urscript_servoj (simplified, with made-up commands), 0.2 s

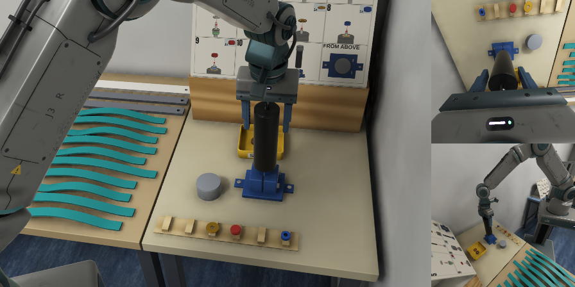R joints 59 43 6 87 -5 49 -27, 392 -478 188, 1 -1 -100, 41 91 -1, 66. Torso joints 543. Base. Camera -243 -248 762, 72 -14 -68, -24 -97 -5
servoj([1.0384, 0.7443, 0.1103, 1.5261, -0.0937, 0.8569, -0.4738])
rq_move(102)
set_torso([0.543])
set_base([0.000, 0.000, 0.0000])

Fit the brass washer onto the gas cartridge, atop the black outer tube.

servoj([1.0393, 0.7210, 0.1117, 1.5179, -0.0901, 0.8882, -0.4764])
set_base([0.000, 0.000, 0.0001])
